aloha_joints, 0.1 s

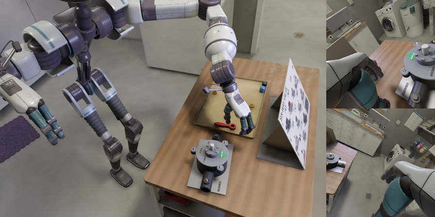R joints 103 94 -42 126 -88 88 -146, 496 -455 1293, 0 0 -100, 100 0 0, 119, tips 21 -14 152, 30 130 154, 6 130 155. L joints 113 45 -102 99 57 -51 56, 812 145 923, -1 -2 -100, -98 22 1, 65, tips 22 -15 153, 34 -101 155, 9 -101 154. Torso joints 464. Base. Camera 1124 -569 1795, -52 49 -69, 76 64 -12
[1.970, 0.784, -1.782, 1.726, 0.993, -0.896, 0.978, 0.55, 0.022, -0.015, 0.153, 0.034, -0.101, 0.155, 0.009, -0.101, 0.154, 1.804, 1.644, -0.738, 2.206, -1.534, 1.528, -2.555, 1.00, 0.021, -0.014, 0.152, 0.030, 0.130, 0.154, 0.006, 0.130, 0.155, 0.464, 0.000, 0.000, 0.000]

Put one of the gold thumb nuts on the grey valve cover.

[1.933, 0.792, -1.792, 1.718, 0.848, -1.053, 1.300, 0.55, 0.021, -0.015, 0.153, 0.033, -0.101, 0.155, 0.009, -0.100, 0.154, 1.802, 1.645, -0.741, 2.206, -1.535, 1.526, -2.556, 1.00, 0.021, -0.014, 0.152, 0.030, 0.130, 0.154, 0.006, 0.130, 0.155, 0.465, 0.000, 0.000, 0.000]
